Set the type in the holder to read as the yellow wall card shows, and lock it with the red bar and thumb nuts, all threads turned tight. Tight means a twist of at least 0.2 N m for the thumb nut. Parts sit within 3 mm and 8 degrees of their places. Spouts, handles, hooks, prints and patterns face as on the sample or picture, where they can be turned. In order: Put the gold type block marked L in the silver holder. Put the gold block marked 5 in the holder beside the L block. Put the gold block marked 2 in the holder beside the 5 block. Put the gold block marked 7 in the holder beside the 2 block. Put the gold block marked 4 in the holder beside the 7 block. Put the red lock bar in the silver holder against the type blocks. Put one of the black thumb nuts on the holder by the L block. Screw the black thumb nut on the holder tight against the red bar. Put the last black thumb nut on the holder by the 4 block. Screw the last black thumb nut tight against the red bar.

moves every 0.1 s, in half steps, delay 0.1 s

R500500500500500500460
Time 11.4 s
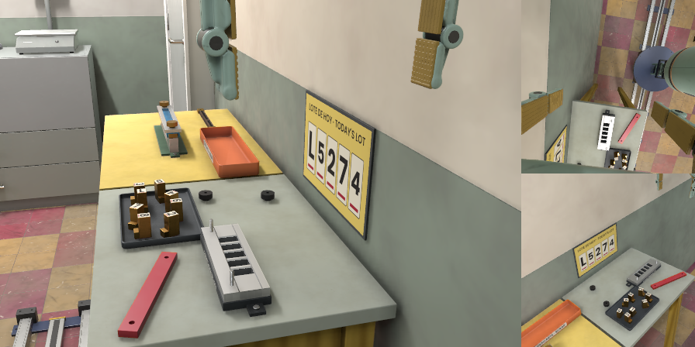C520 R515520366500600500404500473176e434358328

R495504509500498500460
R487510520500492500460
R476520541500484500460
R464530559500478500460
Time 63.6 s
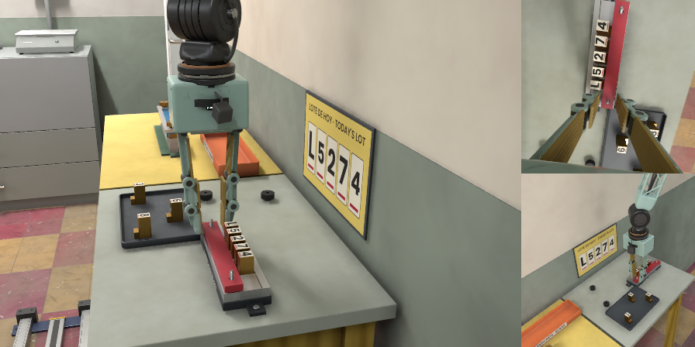C520 R478591456500600501403500474036e453400411

R496442531500472500505
R492462556499452501500
R489488577500434500500
R487506588500426500500
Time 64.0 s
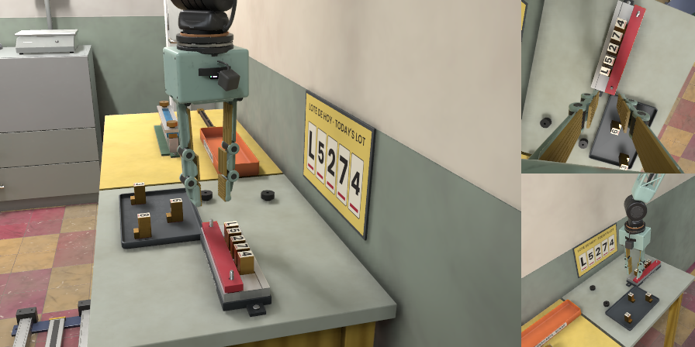C520 R476583466500600500416500446041e449397410

R485504590500424500500
R487504588500424500500
R485506590503426500500
R484504588503426500500
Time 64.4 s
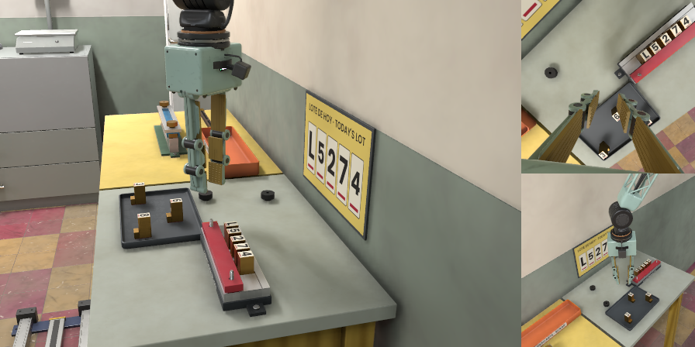C520 R474583482500600498451498413041e446403418

R485502587504426501500
R487506588504424501500
R488508584504428501500
R489526568506442500500
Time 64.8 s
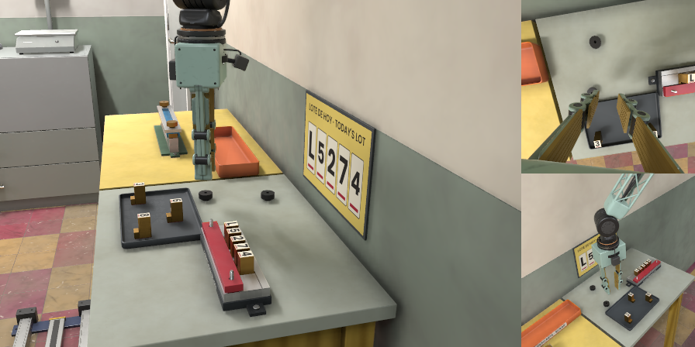C520 R471584502499600498509498400041e443413428

R492546547504462498500
R497550521504480498500
R499538507
R501518499
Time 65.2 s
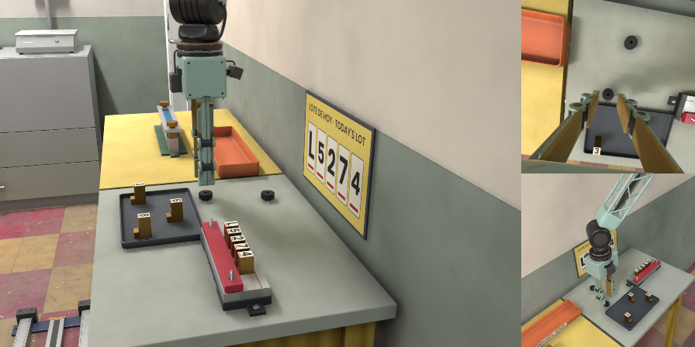C520 R469593508500600499527499404042e442420435

hold
hold
hold
R500514500
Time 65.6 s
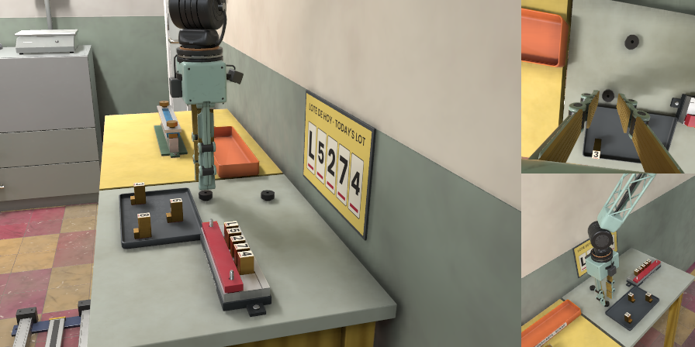C520 R470593508500600500527500404042e443420434

R500526500
R501532501
R501526499
R500514500
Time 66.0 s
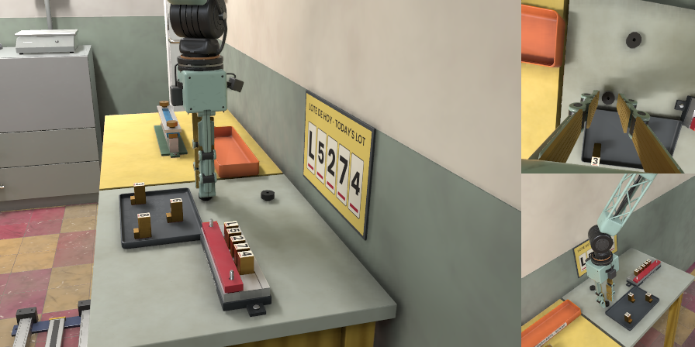C520 R470599508500600500527500404042e444424437

R500506500
hold
R500500500500500500483
hold
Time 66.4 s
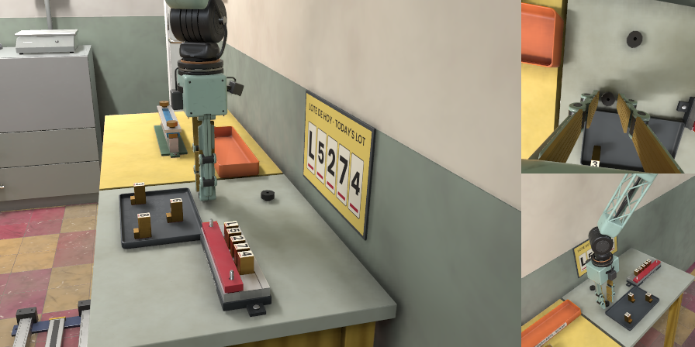C520 R470599508500600500527500404041e444424437

hold
hold
hold
hold
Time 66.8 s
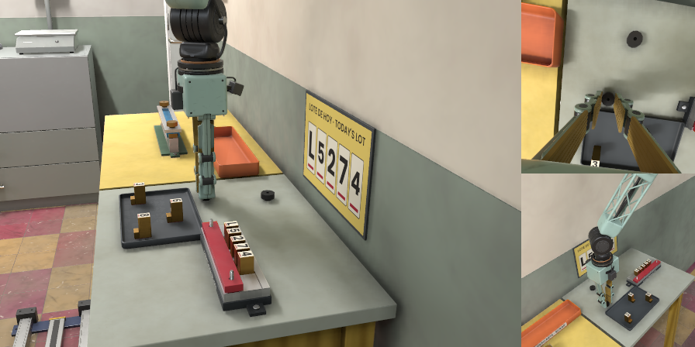C520 R470599508500600500527500404027e444424437

R500500500500500500496
hold
hold
R500484500
R500464500
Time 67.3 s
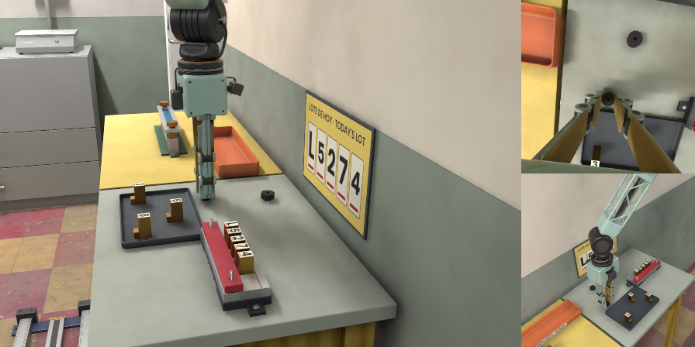C520 R470599508500600500527500404027e444424437

R501438499
R501424493
R506428467499504501500
R510446436499506501500
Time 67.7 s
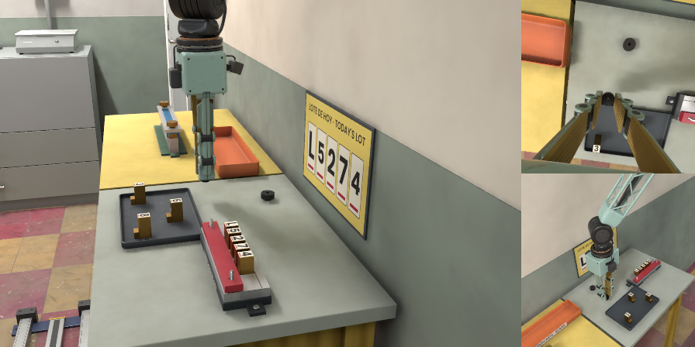C520 R470585506501600501526501403027e442414430

R515474410499510501500
R516490395499510501500
R517500388496510502500
R517500388496510502500
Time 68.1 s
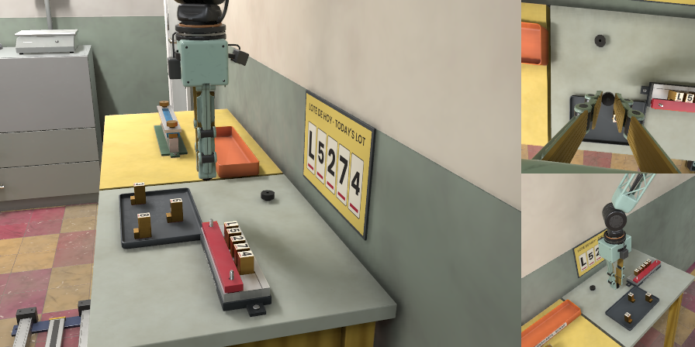C520 R473581485500600502519502402027e445403418

R517500388494512500500
R517502390496512499500
R516506400494510500500
R512510419496508502500
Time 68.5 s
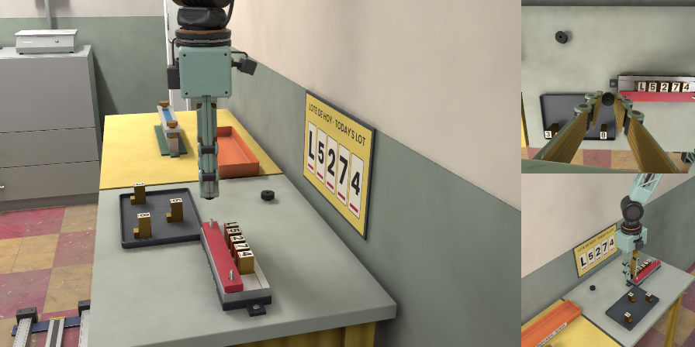C520 R477581463500600502511502401027e449395408

R508520450
R503526479
R500518497496500499500
hold
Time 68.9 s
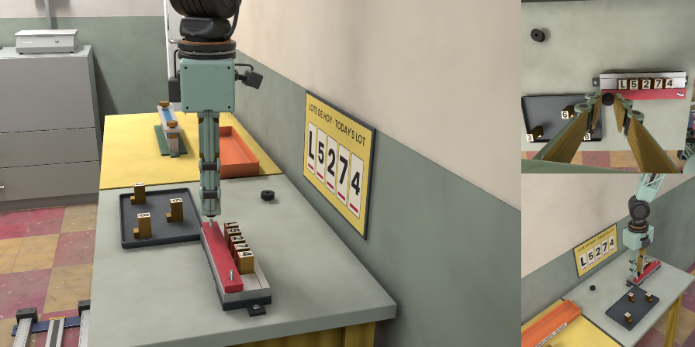C520 R478586456499600500509500400027e451396408

hold
hold
R500502500
R501506499
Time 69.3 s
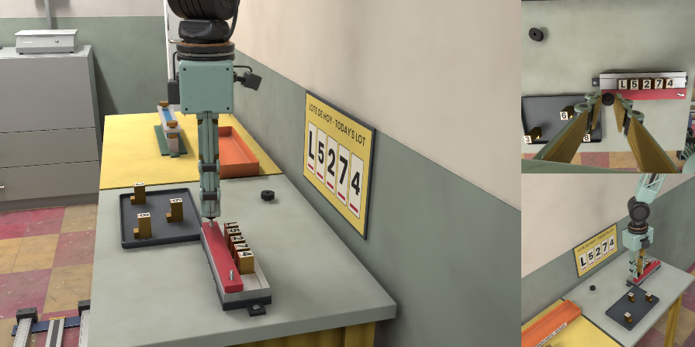C520 R477585456500600500509500400027e451396408

R503510500
R501512501
R500512500
R500514500
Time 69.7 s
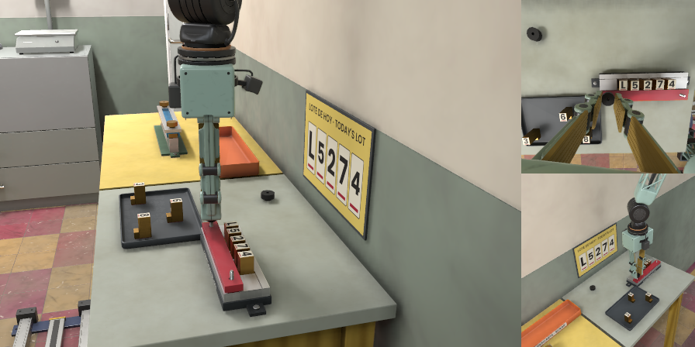C520 R478587456500600500509500400027e452397409

R500508500
hold
hold
R501502499500516500500
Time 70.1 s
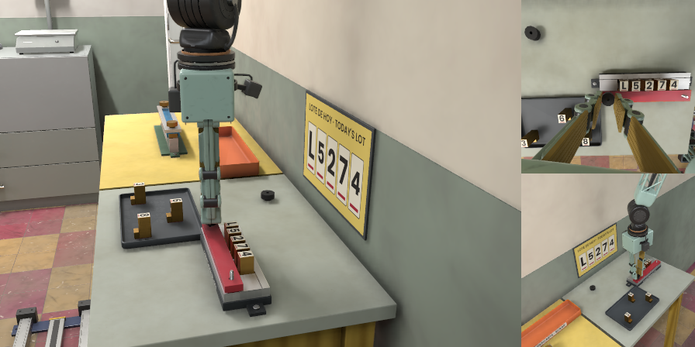C520 R478589457500600500509500400027e452399410

R500502497500536500500
R501502499500558500500
R499502499500572500500
R500502500500582500500
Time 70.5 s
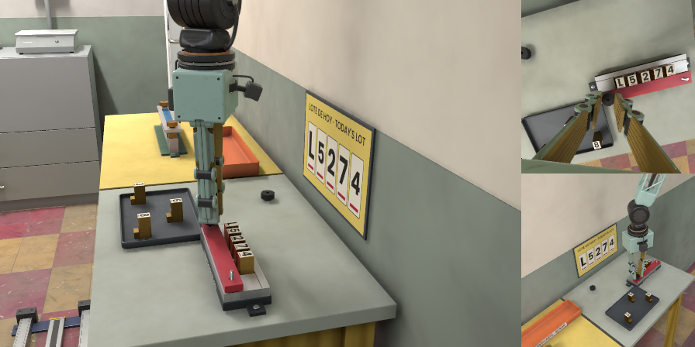C520 R478589456500600500473500404027e452399410

R501502499500580500510
R501502499500556500506
R501502499500530500500
R497500500500512500500
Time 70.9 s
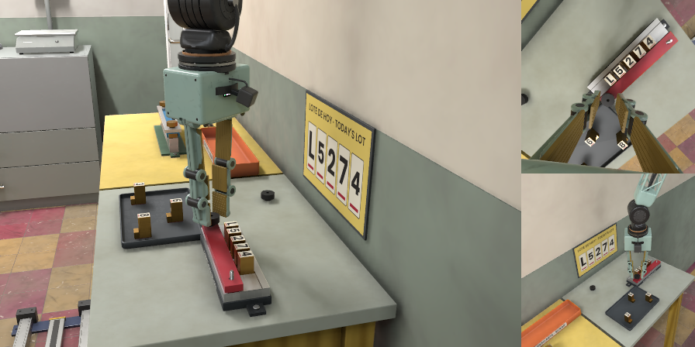C520 R478589456500600500436500423033e453399410

hold
hold
hold
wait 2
R489500515
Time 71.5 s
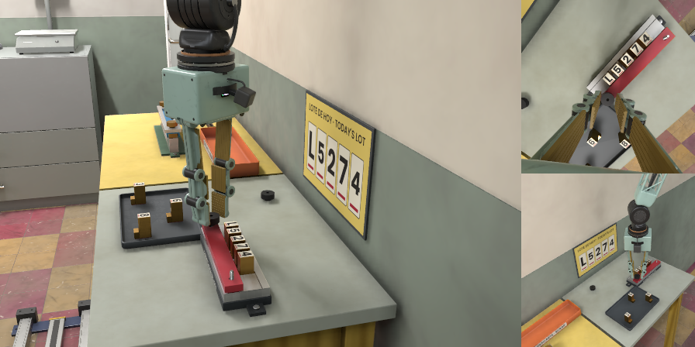C520 R478589456500600500435500424033e452399410

R478500526
R477500519
R486500498
R508500480
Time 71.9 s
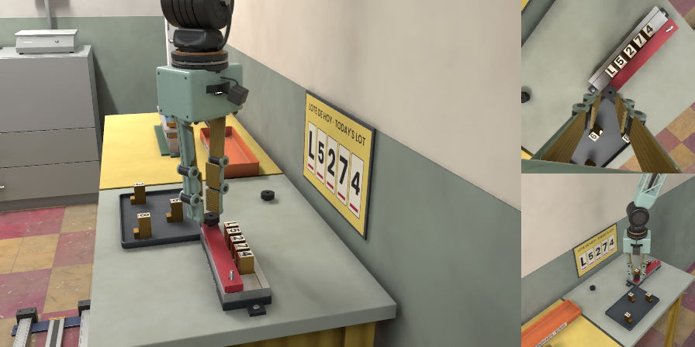C520 R474589460500600500435500424033e449399412

R526500472
R535500465
R534500469
R525500482
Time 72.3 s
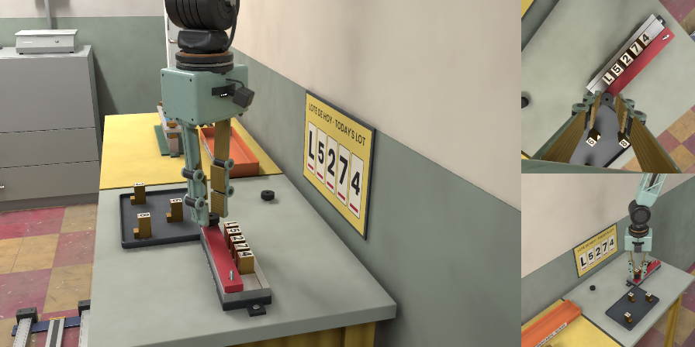C520 R478589455500600501435501424033e453398409

R513500501
R494500519
R477500528
R465500533
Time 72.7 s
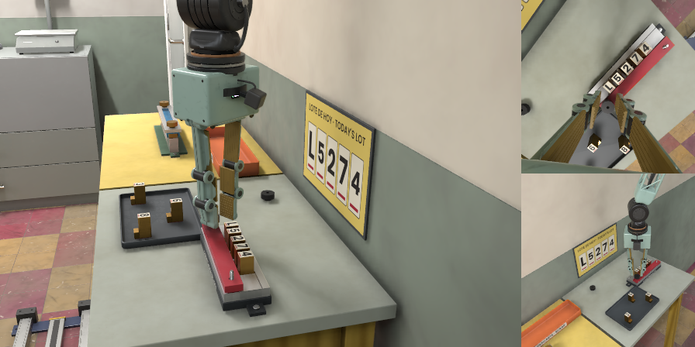C520 R481589454499600500435500424033e455399408

R466500531
R474500517
R484500499
R506500481
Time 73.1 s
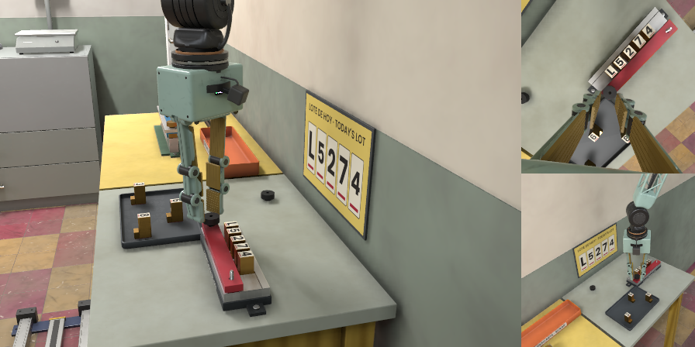C520 R474589460500600500435500424033e449399412

R526500472
R537502466
R534500466
R528500482
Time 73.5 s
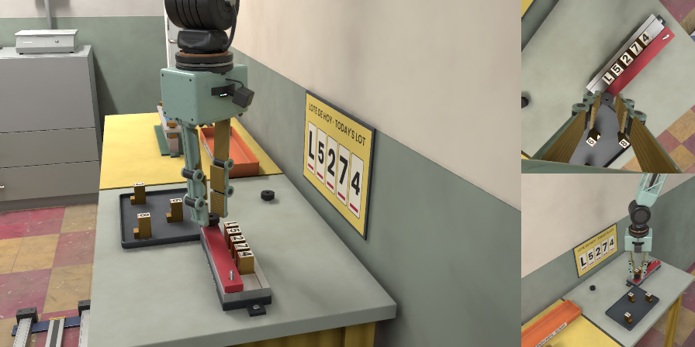C520 R479589455500600501435501424033e454398408

R514500502
R492502520
R476502526
R465502533
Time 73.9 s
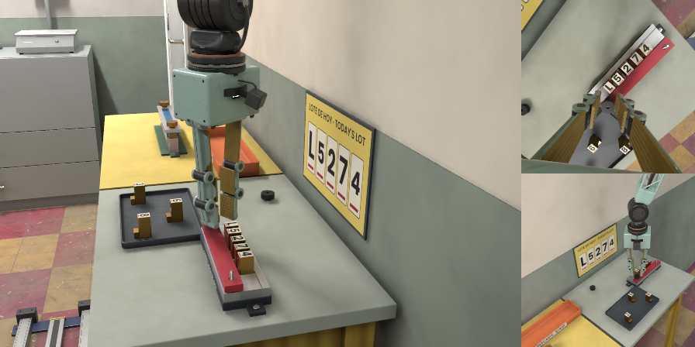C520 R480589455499600500435500424033e454399409

R464500530
R474500517
R486500498
R506500481
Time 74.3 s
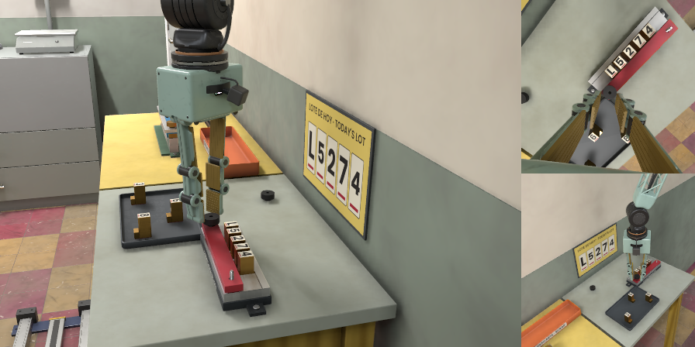C520 R474589460500600500435500424033e449399412

R526500472
R535500467
R534500466
R526500483
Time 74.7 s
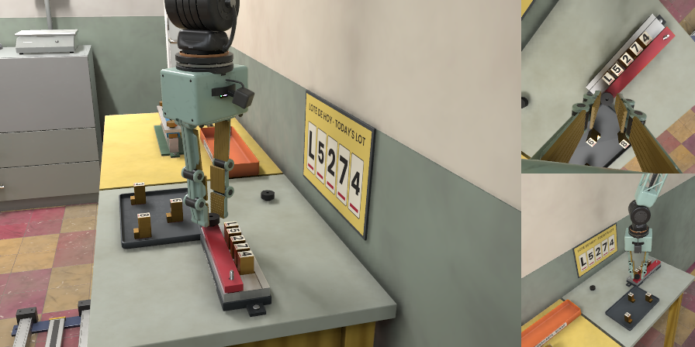C520 R479589455500600501435501424033e454398408

R516500501
R494500519
R474502528
R465500535
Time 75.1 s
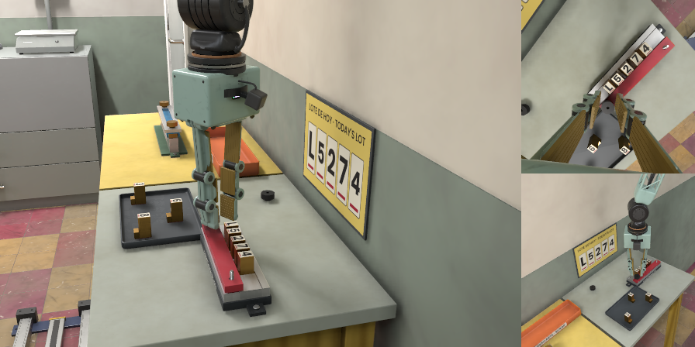C520 R480589455499600500435500424033e454399409

R463500531
R474500517
R484500499
R508500480
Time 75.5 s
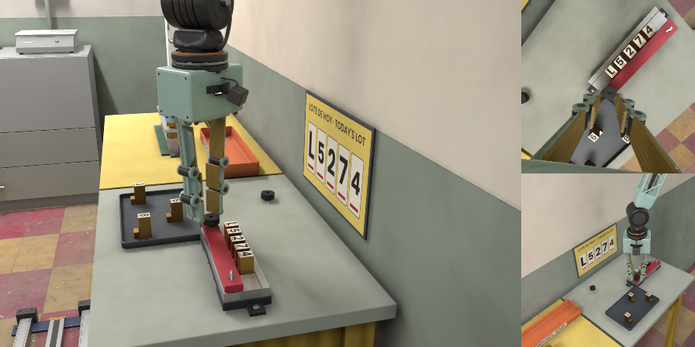C520 R474589460500600500435500424033e449399412

R526500472
R537500466
R534500466
R525500482
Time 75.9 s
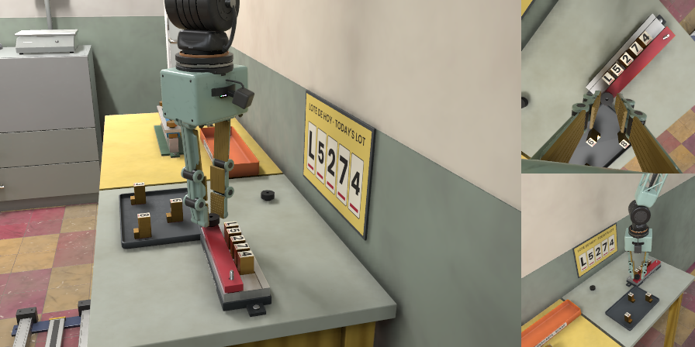C520 R479589455500600501435501424033e454398408

R514500502
R494500521
R476502526
R465502533
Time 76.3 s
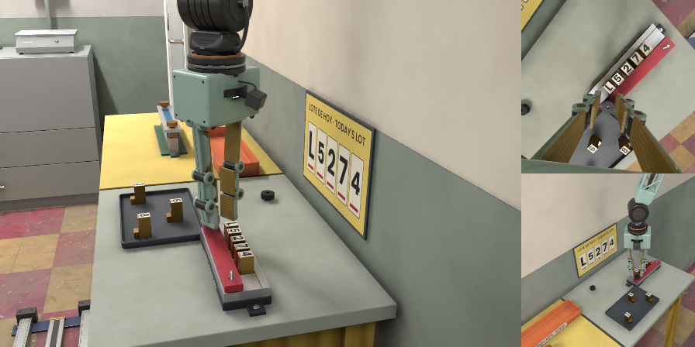C520 R481589454499600500435500424033e455399409

R465500533
R474500517
R484500499
R508500480
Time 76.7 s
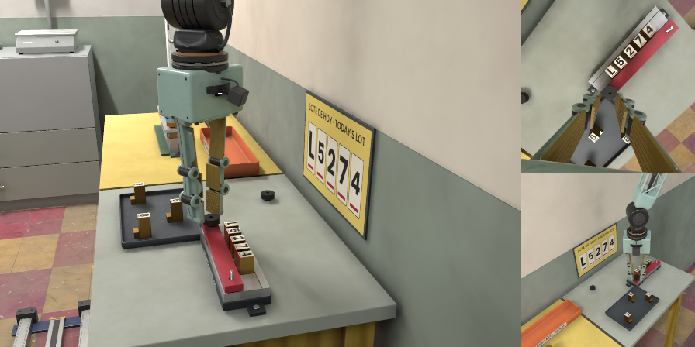C520 R474589460500600500435500424033e450400412

R526500472
R534500466
R533500468
R525500482
